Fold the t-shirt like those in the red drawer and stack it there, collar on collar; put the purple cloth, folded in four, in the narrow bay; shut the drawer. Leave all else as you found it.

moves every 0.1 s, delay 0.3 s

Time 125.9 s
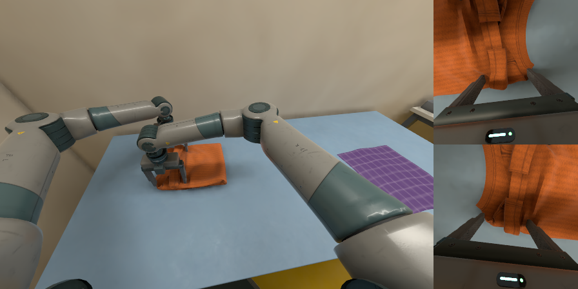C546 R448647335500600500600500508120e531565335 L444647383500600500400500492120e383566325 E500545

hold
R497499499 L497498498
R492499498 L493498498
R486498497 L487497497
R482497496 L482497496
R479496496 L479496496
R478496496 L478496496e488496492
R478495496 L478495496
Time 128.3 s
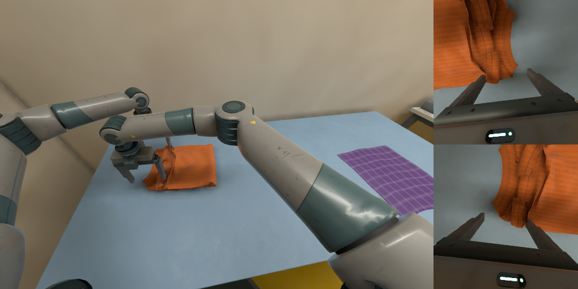C546 R427637333500600500600500508120e512560329 L423637381500600500400500492120e369560316 E500545

hold
R502499499500500501460 L503498499500500500460
R510497499500501501460 L511496500500500500460
R521494500500501500460 L521494502500501500460e513497511
R535491500500501500484 L536491504500501501485e522495518
R547490501 L548490506e531496524
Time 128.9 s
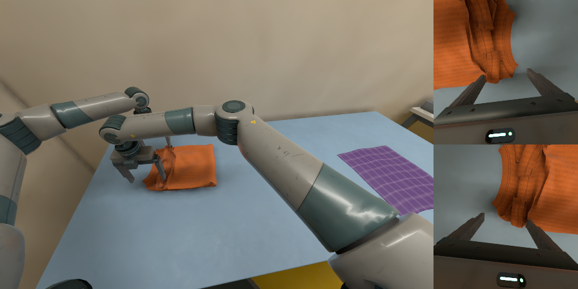C546 R427636333500600500600500508111e512560329 L423636381500600500400500492108e369560316 E500545

R555491502 L556491507e537498527
R558492503500501500500 L560492507500501500500e541498528
R559495503 L560495507
R560497503 L561497507
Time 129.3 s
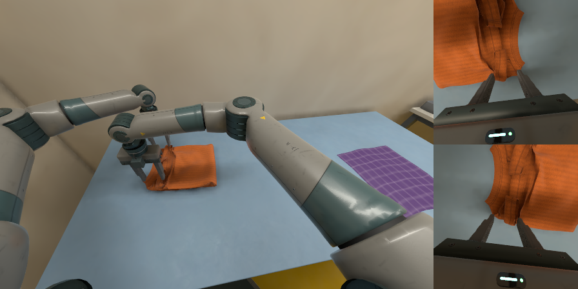C546 R436634333500600500600500507066e521558332 L432634383500600500400500493065e375558320 E500545

R560501503 L560500507
R561504504 L561503508
R560508505 L561507508
R559511505 L559511507e552508521
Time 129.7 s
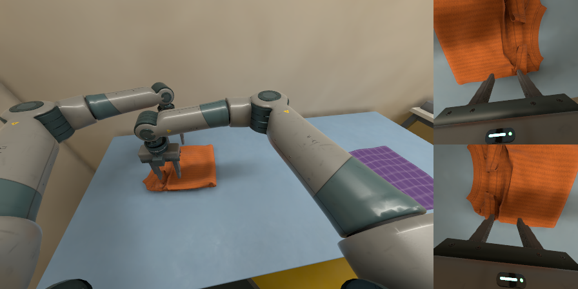C546 R453634334499600501600501507066e538557337 L450634385500600499400500493065e387559328 E500545

R555514505 L555514506e550508518
R550514504 L549514506
R541513504 L540512504
R531510503 L530510503
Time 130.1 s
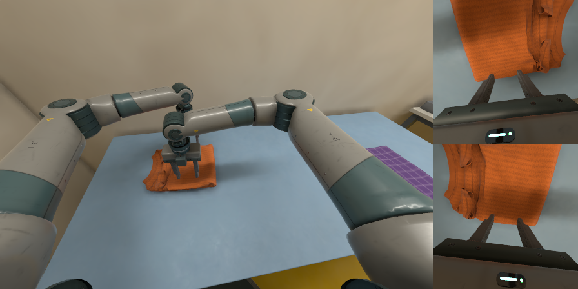C546 R471636336499600501600501507066e555558339 L468636387500600499400500493065e402561335 E500545

R519507501 L518507501
hold
hold
L501499499
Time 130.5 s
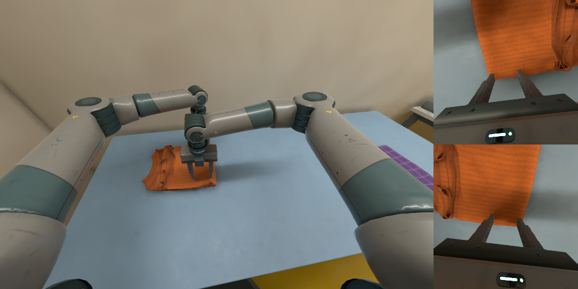C546 R484639337499600500600501507066e568560338 L481639388500600499400500493065e413562338 E500545

hold
hold
hold
hold
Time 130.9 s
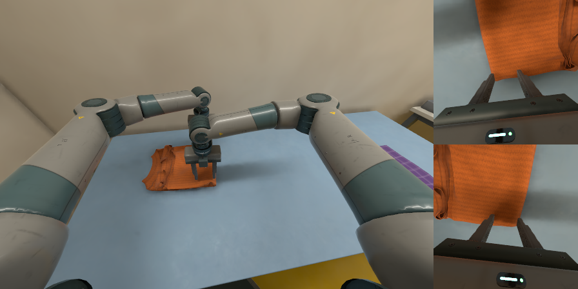C546 R487640337500600500600500507066e571560338 L484640389500600500400500493065e416563339 E500545

L499499499
R499499499
hold
hold
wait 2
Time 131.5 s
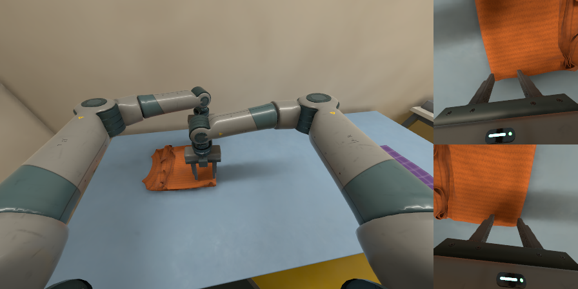C546 R487640337500600500600500507066e571560338 L483640389500600500400500493065e415563339 E500545

R501501499 L500501498
R501505499 L501505498
R501509499 L501509498
R501513499 L501513497
R501515499 L501515497
R501516498 L501516497
